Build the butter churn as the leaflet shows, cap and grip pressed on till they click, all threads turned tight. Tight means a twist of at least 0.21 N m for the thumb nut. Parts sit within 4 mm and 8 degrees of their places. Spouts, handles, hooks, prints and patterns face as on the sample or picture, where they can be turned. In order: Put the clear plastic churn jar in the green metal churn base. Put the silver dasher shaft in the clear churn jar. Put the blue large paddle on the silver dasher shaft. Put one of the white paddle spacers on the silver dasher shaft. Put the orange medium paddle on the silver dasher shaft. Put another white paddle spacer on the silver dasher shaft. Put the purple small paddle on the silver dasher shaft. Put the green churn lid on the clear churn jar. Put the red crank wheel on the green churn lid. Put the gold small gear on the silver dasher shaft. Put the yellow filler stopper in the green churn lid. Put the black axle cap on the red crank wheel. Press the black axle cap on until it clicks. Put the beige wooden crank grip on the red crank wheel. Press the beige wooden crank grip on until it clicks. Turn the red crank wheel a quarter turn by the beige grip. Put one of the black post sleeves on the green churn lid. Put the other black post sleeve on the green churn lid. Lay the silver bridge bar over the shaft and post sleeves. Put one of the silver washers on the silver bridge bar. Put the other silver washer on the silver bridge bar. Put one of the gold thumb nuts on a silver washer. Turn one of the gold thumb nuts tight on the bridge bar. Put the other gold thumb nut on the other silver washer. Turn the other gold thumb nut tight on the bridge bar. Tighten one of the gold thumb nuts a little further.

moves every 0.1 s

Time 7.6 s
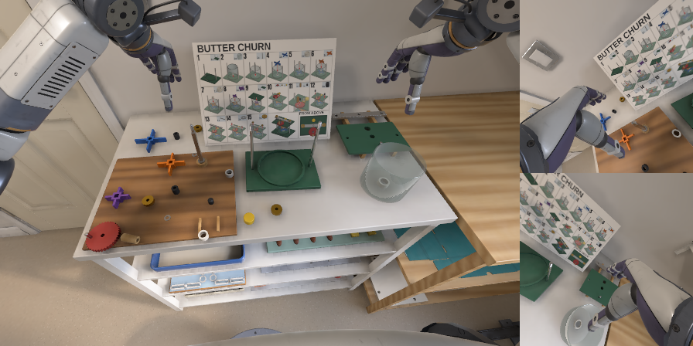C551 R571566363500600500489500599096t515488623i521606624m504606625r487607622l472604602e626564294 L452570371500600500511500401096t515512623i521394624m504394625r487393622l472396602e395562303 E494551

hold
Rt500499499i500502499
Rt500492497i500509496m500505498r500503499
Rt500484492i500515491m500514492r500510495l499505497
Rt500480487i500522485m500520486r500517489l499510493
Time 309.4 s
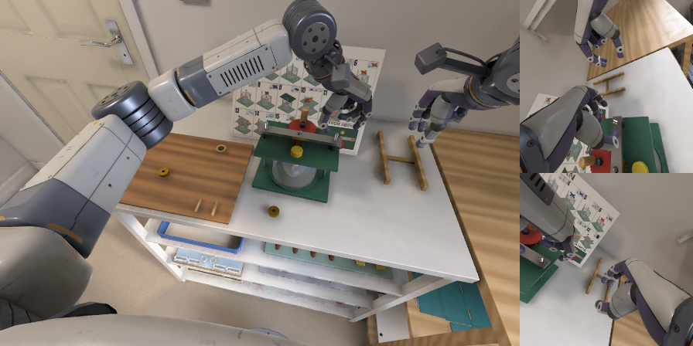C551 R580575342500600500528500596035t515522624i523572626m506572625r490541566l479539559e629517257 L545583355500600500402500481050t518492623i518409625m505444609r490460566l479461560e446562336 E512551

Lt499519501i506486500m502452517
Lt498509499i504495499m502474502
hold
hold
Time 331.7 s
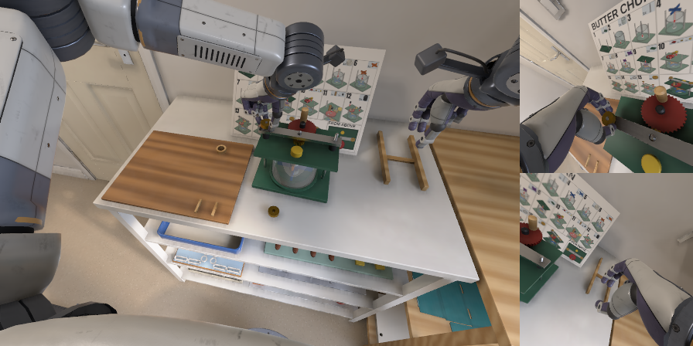C551 R580576342500600500528500596035t515522624i523572626m506572625r490541566l479539559e629518257 L505588366500600500553500415022t516471624i524435625m506434625r491460561l480461555e437518329 E512551

L499500499500561500500t500484495i498509497m500508497l500500498
L499500499500560499500t499483495r500499497l500499498e444513489
L499500499500556499500r500499498
L499500499500553499500t499484495r500499498l500499499e462512489
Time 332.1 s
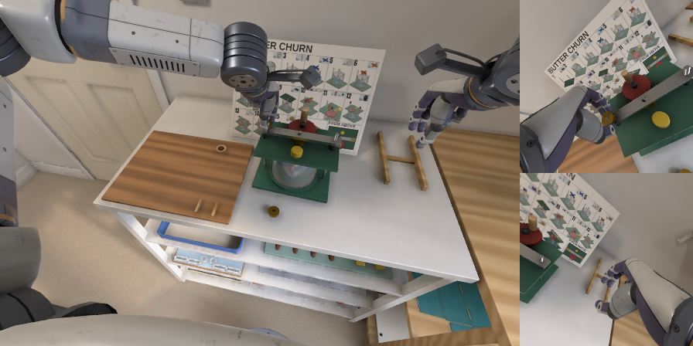C551 R580576342500600500528500596035t515522624i523572626m506572625r490541566l479539559e629517257 L505588366499600500466499406021t516470624i524435625m506434625r490459558l479460552e416523326 E512551

L499500500500549499500
L499500500500545499500
L499500501500543499500m500509497r500499499l500499499
L499500501500543500500e493533506
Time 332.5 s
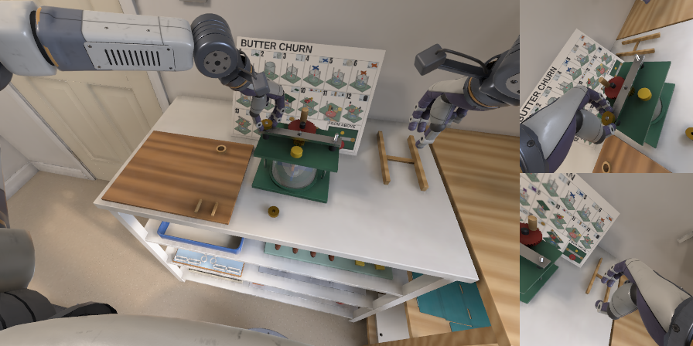C551 R580576342500600500528500596035t515522624i523572626m506572625r490541566l479539559e629518257 L504589366500600500417500444021t515470624i523435625m506433625r490459557l479459551e407529324 E512551

L499500501500544500500t499486496i499508498m500508497r500499499
L499500501499545500500t499485496i499509498m500509497r499499499l500499500
L500500501499549500500t498490497i499507498m500507498
L500501501500554500500t499487497i499508498m500508498
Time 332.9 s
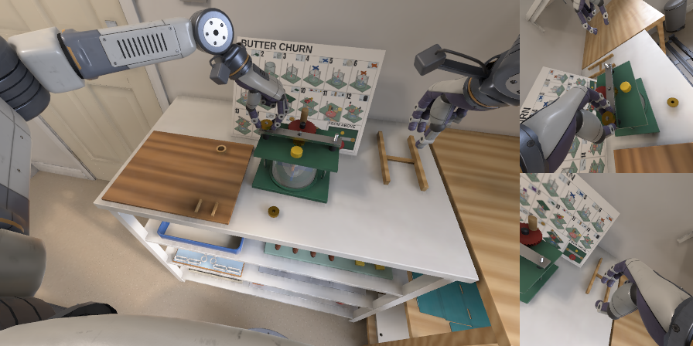C551 R580576342500600500528500596035t515522624i523572626m506572625r490541566l479539559e629518257 L504589366499600500400499502022t515471624i524435625m506433625r490458556l478458551e410542328 E512551

L500501501500558499500t499485495i499509497m500509497r500499500e542516518
L500501501500560500500t499483495
L501500501500562500500
L501500501500558501500t499488497i499506499m500507498e562501512
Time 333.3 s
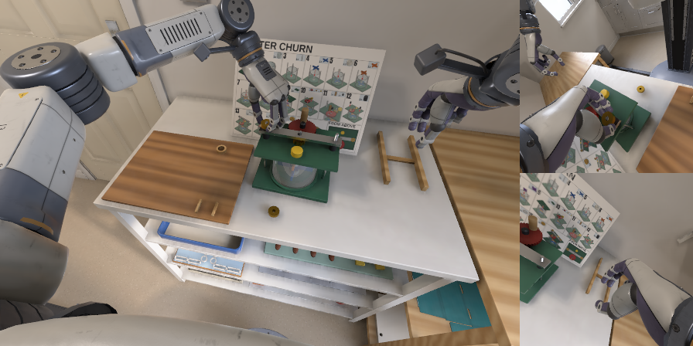C551 R580576342500600500528500596035t515522624i523572626m506572625r490541566l479539559e629517257 L504589366501600501432500573021t515471624i524436625m506434625r490457556l478458551e429547335 E512551

L501500501499539501500t500496499i499502499m500502499
L501500500500517501500t500501500i500499500m500499500
Lt500503500i500497500m500496500
Lt499503500i500497500
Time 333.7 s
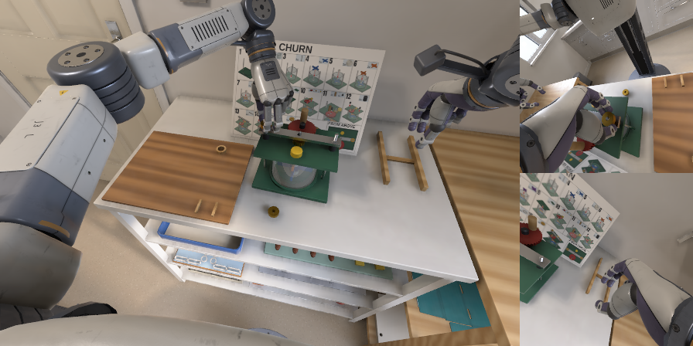C551 R580576342500600500528500596035t515522624i523572626m506572625r490541566l479539559e629518257 L504589366501600500461501592025t516473624i524434625m506432625r490457556l478458551e440547337 E512551

hold
Li500498500r500501501l500500501
Lt500501500r500502503l501502503
L500500500500496500500t500501500i500498500r500503505l501503504
